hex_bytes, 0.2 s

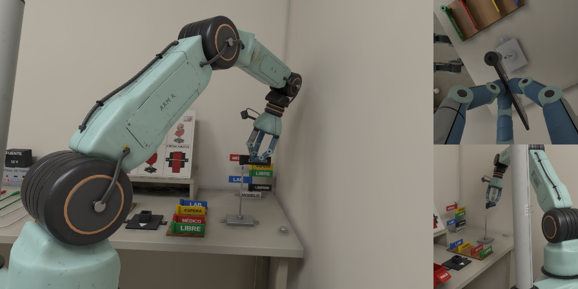R 131 175 863, -31 95 6, 83 24 51, 0, tips 0 -7 145, 9 6 147, -5 2 145. Base. Camera 407, 1 16 99, 100 -4 0

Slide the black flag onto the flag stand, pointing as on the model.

81E8358007C17D97E2D44800800800800800800800800800800800800
